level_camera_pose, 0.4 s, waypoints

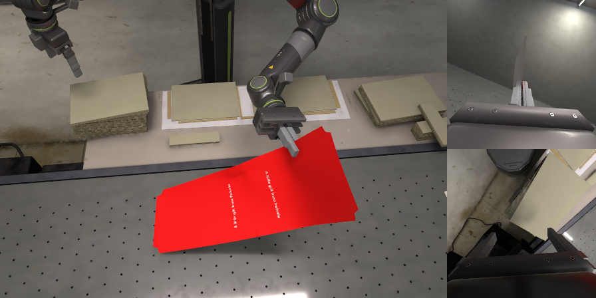R -447 689 735, 0 100 0, 77 0 -64, 110. L 155 638 411, 28 -15 -95, -93 -27 -24, 2. Camera 919, 0 84 54, 100 0 0
R388672434500600500577500436110 L539660353528485405407473476002

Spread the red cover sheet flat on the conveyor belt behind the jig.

L545666356534487407410466472000
